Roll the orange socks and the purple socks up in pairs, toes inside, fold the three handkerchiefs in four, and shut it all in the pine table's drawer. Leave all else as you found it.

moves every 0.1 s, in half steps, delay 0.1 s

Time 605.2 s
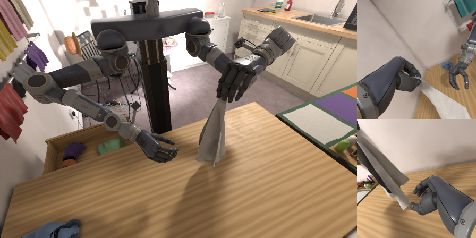C543 R493627350582553523533491406026t515526624i521567625m504567625r487568622l472570609e372581386 L531569349454581463562559552000t515457623i521445625m504447625r487450622l472448610e577602428

hold
hold
hold
hold
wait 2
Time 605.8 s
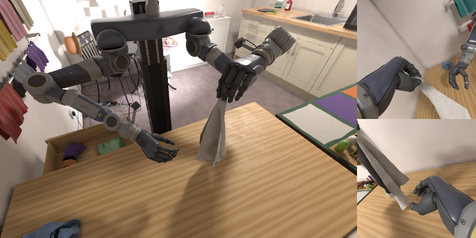C543 R493627350582553523533491406026t515526624i521567625m504567625r487568622l472570609e372581386 L531569349454581463562559552000t515457623i521445625m504447625r487450622l472448610e577602428

hold
hold
hold
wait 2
R514486504500498504500i500501500
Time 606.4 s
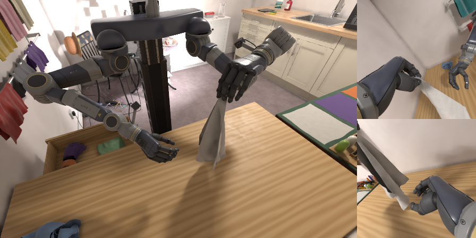C543 R493627350582553523533491406026t515526624i521567625m504567625r487568622l472570609e372581386 L531569349454581463562559552000t515457623i521445625m504447625r487450622l472448610e577602428

R531474505499496508500t500499500m500501500r500501500l500501500
R540468504498494510500
R544466504498494510500i500501500m500501500
R544466504498496510500m500501500l500501500
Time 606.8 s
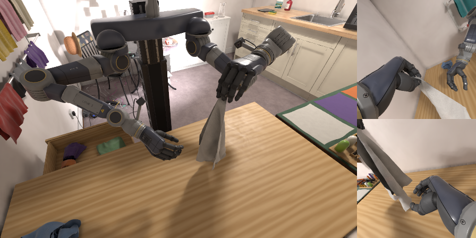C543 R498623350578557525536492407027t515526624i521568625m504568625r487569622l472570609e377573381 L531570349454581463562559552000t515457623i521445625m504447625r487450622l472448610e577602428

R541468507499496508500
R524480506
R507492503e504500495
Re496518498
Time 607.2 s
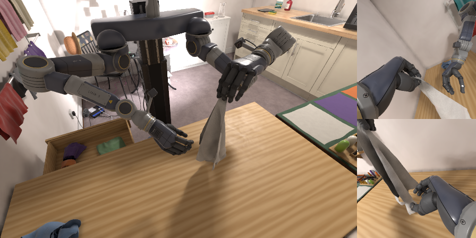C543 R506618350574561527539494408028t515525624i521569625m504569625r487569622l472571609e386561375 L531570349454581463562559552000t515457623i521445625m504447625r487450622l472448610e577602428

R499500502t500499500r500501500e496518498
R513494506498498504500e515498491
R528488510499496508500
R533494514
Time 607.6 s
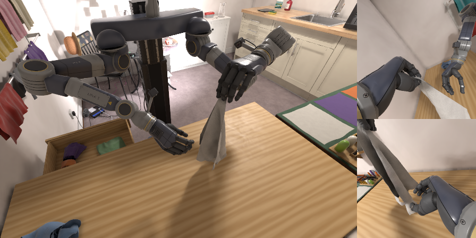C543 R507617351574562527539494408029t514525624i521569625m504569625r487570622l472571609e386564375 L531570349454581463562559552000t515457623i521445625m504447625r487450622l472448610e577602429

R530502515
R524510515
R522516514
R523520512
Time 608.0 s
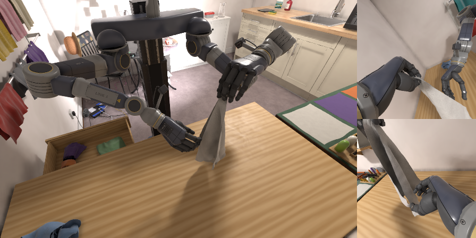C543 R513617353571564528541495409029t514525624i521569625m504569625r487570622l472571609e391566371 L531570349454581463562559552000t515457623i521445625m504447625r487450622l472448610e577602429

R523522512
R523524512
R520522513
R519520512
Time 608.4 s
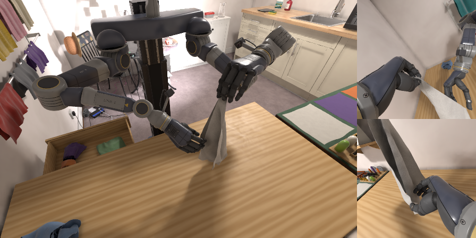C543 R519622355571564528541495409029t514525624i521569625m504569625r487570622l472571609e394577369 L531570349454581463562559552000t515457623i521445625m504447625r487450622l472448610e577602429

R517518512
R510510507
hold
hold
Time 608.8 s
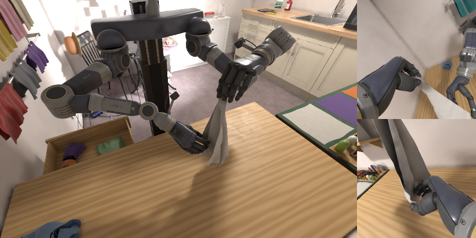C543 R522626357572564528541495409029t514525624i521569625m504569625r487570622l472571609e397584368 L531570349454581463562559552000t515457623i521445625m504447625r487450622l472448610e577602429

Rt501501500r500497500l500498500
Rt501505499i500497499m500499499r500493500l500494500
R498500504t500503500i500497500m500497500r500497500l500498500
Rt500502500i500499500m500499500r500496500l500496500
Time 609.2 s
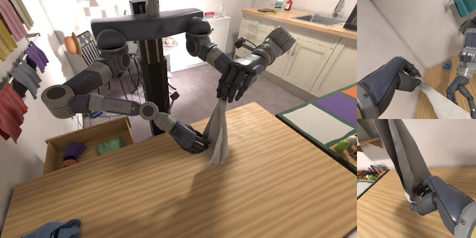C543 R522626357572564528540495409027t515526624i521568625m504569625r487567622l472569609e397584368 L531569349454581463562559552000t515457623i521445625m504447625r487450622l472448610e577602429

R498498506t500505499i500498500m500499500
Rt501511497i500495498m500497499r500496500l500496500
R498500504
R500500504i500496499
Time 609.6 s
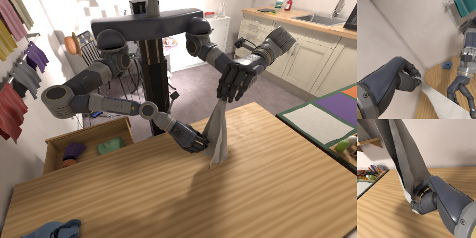C543 R522626358572564528540495409018t515532623i521565625m504566625r487563622l472565609e397584368 L531570349454581463562559552000t515457623i521445625m504447625r487450622l472448610e577602429

R499500506
Rt500501500m500499500l500499500
Rt500501500i500498500m500498500r500499500
R498498504l500498500
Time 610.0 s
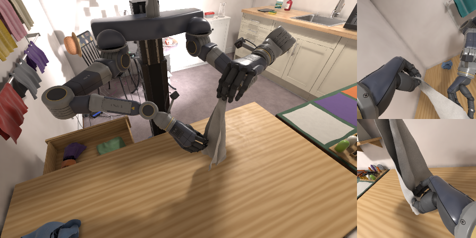C543 R522627358572564528540495409009t516539621i521561624m504564624r487561622l472563609e397585368 L531570349454581463562559552000t515457623i521445625m504447625r487450622l472448610e577602429

Rt500502500r500498500
R498500504i500499500m500499500
Rt500502500i500499500m500499500r500498500l500499500
Ri500498500m500498500l500499500
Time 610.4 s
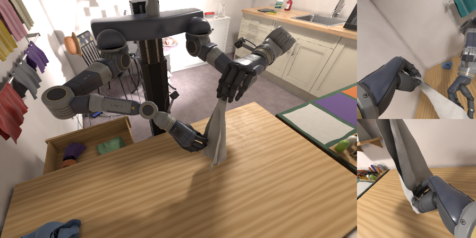C543 R522626358572564528540495409005t516540621i521559624m504562624r487560622l472561609e397585368 L531569349454581463562559552000t515457623i521445625m504447625r487450622l472448610e577602429

Rt500501500l500498500
Rt500501500r500499500
Rt500502500i500498500m500499500r500498500
Rm500498500l501499500
Rl501499500
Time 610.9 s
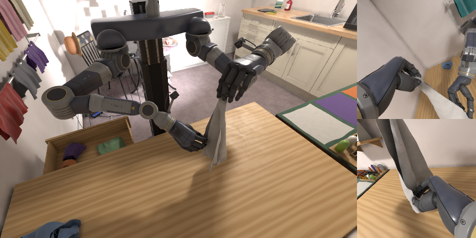C543 R522627359572564528541495409001t516542621i521557624m504560624r487557622l472559609e397586368 L531569349454581463562559552000t515457623i521445625m504447625r487450622l472448610e577602429

Rt500502500i500498500m500498500r500498500l500498500
hold
Rt500503499i500497499m500499500l500498500
Rt500504499m500498500r500498500l500498500
Ri500497499
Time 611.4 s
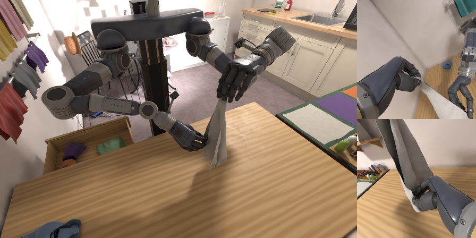C543 R522627359572564528541495409000t516543622i521556624m504557624r487555622l472557609e397585368 L531570349454581463562559552000t515457623i521445625m504447625r487450622l472448610e577602429

hold
Ri500496499l500499500
Rt500504499m500499500
Rr500499500
hold
Ri499495499m500499500l500499500
hold
R495494502497500503500t500505498r500499500 L501500507500496500500
R488490503491500507500t500506498i500495498m500498499l500499500 L505502513500488500500
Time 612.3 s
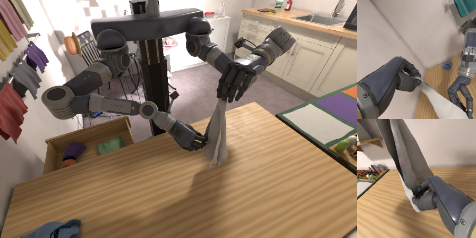C543 R522627359572564528541495409000t516543623i521556625m504555625r487553622l472554609e397585368 L531570349454581463562559552000t515457623i521445625m504447625r487450622l472448610e577602429

R481486503488500508500 L510502517503482499500
R478484501487500510500e491462500 L513502521503480499500
R476482500487500510500m500499500e488458502 L512504523503478499500
R475482502487500510500e489464504 L512504523503478499500
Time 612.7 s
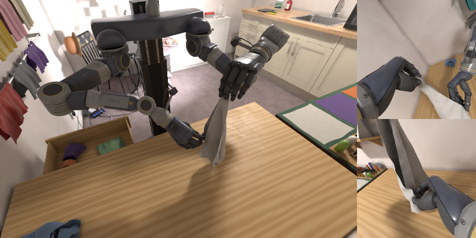C543 R518624358568570523541490409000t516543622i521556625m504554624r487552622l472553609e395580369 L534570352459582459556558559000t515457623i521445625m504447625r487450622l472448610e579605432

R473482501485500509500e491468507 L515504522503480499500
R473480501485500509500e488462508 L515504522503480499500
R474480500488500508500 L514506523504480500500
R474480500488500508500 L513504525503480499500
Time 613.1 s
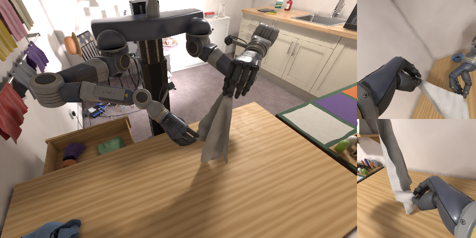C543 R512621358562577515542483411000t516543622i521556625m504554624r487552622l472553609e392572370 L537572356467583454546556569000t515457623i521445625m504447625r487450622l472448610e581607437

R475480502487500510500 L511506524503480499500
R475480502487500510500 L512506523503480499500
R478478501487500510500 L512506523503480499500
R480478502487500510500e490484509 L509508524503480499500e508502523
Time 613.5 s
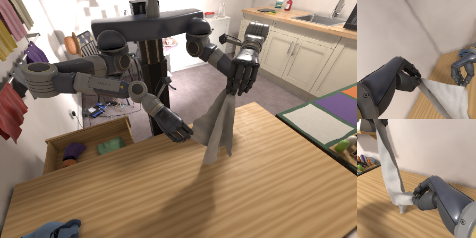C543 R506617358557582507543478412000t516543622i521556625m504554624r487552622l472553609e389565373 L540573361475584452535554576000t515457623i521445625m504447625r487450622l472448610e583609442

R481478503485500509500e489502506 L508510523504478502500
R482478501485502509500e489510504 L508512523504478502500
R484474502486504507500e492508503 L507514525502478501500
R486472503486504507500e497510501 L505516524502478501500
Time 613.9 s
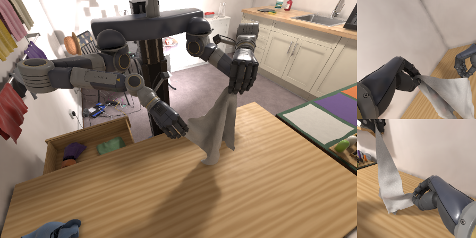C543 R502612357551586498544472415000t516543622i521556625m504554624r487552622l472553609e387563375 L543576365482585450521553582000t515457623i521445625m504447625r487450622l472448610e585610446

R485470504485504509500e496502500 L504522526504478502500
R485470504485504509500e500496500 L504526526504478502500
R486468503486504507500e502496501 L503526528502478501500
R488468503486502507500e498504499 L503526528504478502500
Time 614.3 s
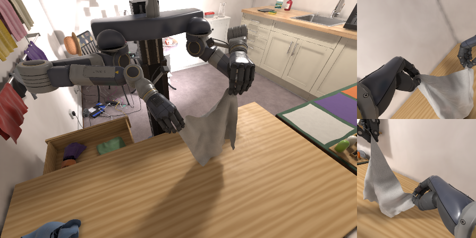C543 R498606357545588487543466417000t516543622i521556625m504554624r487552622l472553609e386563375 L545580370490586449506551586000t515457623i521445625m504447625r487450622l472448610e584614450

R488468503485502509500e506508496 L504526526504478502500
R488468503485504509500e508510492 L502528525504478502500
R488470503486504507500e509512493 L500528524502478501500
R490472502486504507500e509502493 L500526524502478501500
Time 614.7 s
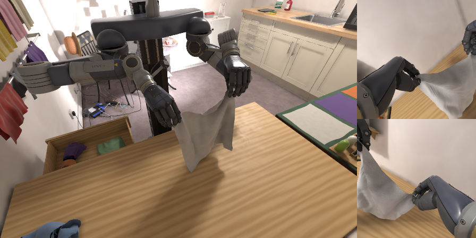C543 R495599357539589476544459420000t516543622i521556625m504554624r487552622l472553609e386564374 L546587376497587450491549586000t515457623i521445625m504447625r487450622l472448610e583617453

R490474502486504507500e513492495 L501524522504478502500m500501499
R489476504485504509500e511490494 L502522520504478502500
R492480503489502506500e508494497 L500514515502482501500
hold
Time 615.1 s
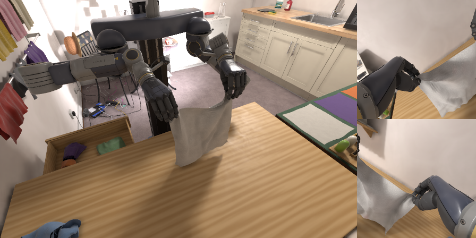C543 R493593357533588466544454423000t516543622i521556625m504554624r487552622l472553609e388564373 L547592380505587452476548584000t514457623i521445625m504447624r487450622l472448610e581620453

L499500502
hold
hold
hold
